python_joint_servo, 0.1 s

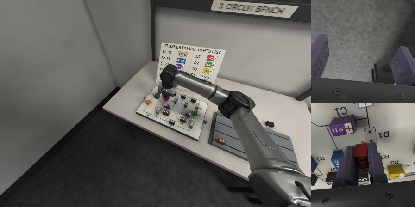R joints 73 42 -68 85 76 -100 92, 595 -276 62, -1 0 -100, 78 62 -1, 17. L joints 116 62 -100 85 101 -104 64, 527 453 264, 0 0 -100, 64 -77 0, 94. Torso joints 229. Base. Head -25 52. Camera 229 -31 552, 56 -26 -79, -42 -91 0
right.servo_j([1.268, 0.725, -1.179, 1.490, 1.332, -1.740, 1.601])
right.gripper.move(0.017)
left.servo_j([2.030, 1.080, -1.750, 1.489, 1.764, -1.812, 1.109])
left.gripper.move(0.094)
torso.move(0.229)
base.move(0.000, 0.000, 0.000)
head.move(-0.435, 0.906)

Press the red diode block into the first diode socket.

right.servo_j([1.251, 0.692, -1.189, 1.436, 1.301, -1.705, 1.587])
right.gripper.move(0.000)
left.servo_j([2.029, 1.081, -1.750, 1.492, 1.765, -1.811, 1.110])
